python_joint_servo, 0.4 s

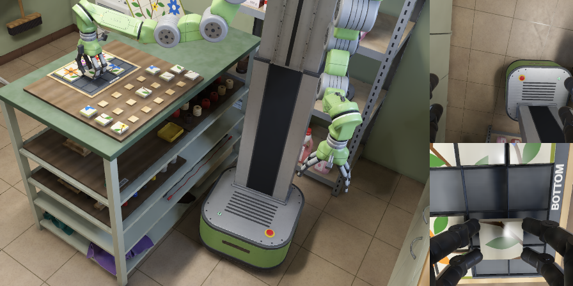R joints 73 21 40 42 134 128 -19, 232 -707 57, 0 0 -100, 17 98 0, 41, tips 18 -29 146, 18 29 146, -18 29 146, -18 -29 146. L joints 14 -33 57 92 65 -153 140, 370 271 50, 0 0 -100, 0 -100 0, 126, tips 18 74 147, 18 -74 147, -18 -74 147, -18 74 147. Torso joints 750. Base. Camera 1449 265 1034, -71 -25 -66, -40 91 8
right.servo_j([1.282, 0.361, 0.698, 0.728, 2.347, 2.232, -0.333])
right.gripper.move(0.041)
right.move_thumb(0.018, -0.029, 0.146)
right.move_index(0.018, 0.029, 0.146)
right.move_middle(-0.018, 0.029, 0.146)
right.move_ring(-0.018, -0.029, 0.146)
left.servo_j([0.253, -0.585, 0.989, 1.600, 1.129, -2.677, 2.447])
left.gripper.move(0.126)
left.move_thumb(0.018, 0.074, 0.147)
left.move_index(0.018, -0.074, 0.147)
left.move_middle(-0.018, -0.074, 0.147)
left.move_ring(-0.018, 0.074, 0.147)
torso.move(0.750)
base.move(0.000, 0.000, 0.000)

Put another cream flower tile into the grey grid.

right.servo_j([1.281, 0.361, 0.652, 0.742, 2.383, 2.167, -0.301])
right.gripper.move(0.026)
right.move_thumb(0.018, -0.017, 0.142)
right.move_index(0.018, 0.011, 0.141)
right.move_middle(-0.018, 0.012, 0.141)
right.move_ring(-0.018, -0.012, 0.141)
